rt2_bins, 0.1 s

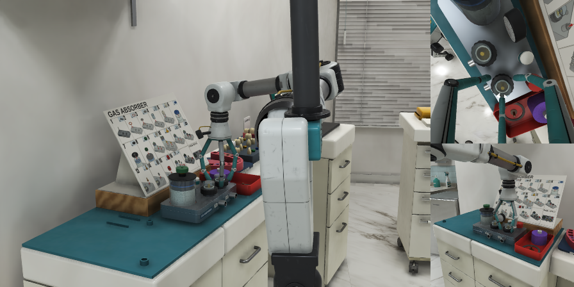R 302 -694 83, 0 0 -100, 30 -95 0, 60, tips 0 -37 200, 31 18 199, -32 18 199. Base. Camera -52 1101 665, 19 -95 -24, -98 -20 -1

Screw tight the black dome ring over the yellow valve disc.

0 128 128 128 128 128 159 181 128 129 128 128 128 128 128 128 128 128 128 128
